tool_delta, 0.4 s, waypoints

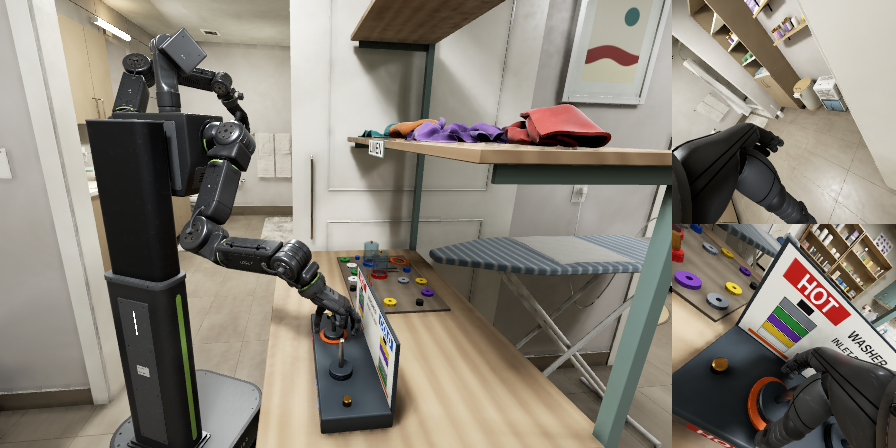R 8 439 658, 1 100 0, 100 -1 0, 72, tips 12 -3 104, 20 81 105, 5 81 105, -8 34 55, -18 32 50. L -406 0 1449, 0 100 0, -31 0 -95, 81, tips 13 10 103, 18 -89 104, 3 -90 105, -11 -90 102, -24 -88 86. Base. Camera 493, 1 27 96, 100 -2 0

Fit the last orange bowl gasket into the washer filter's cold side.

R526487451500500489502t500499500i500501500m500501500r500500500l501500499 L500500500500500500500 B500500500
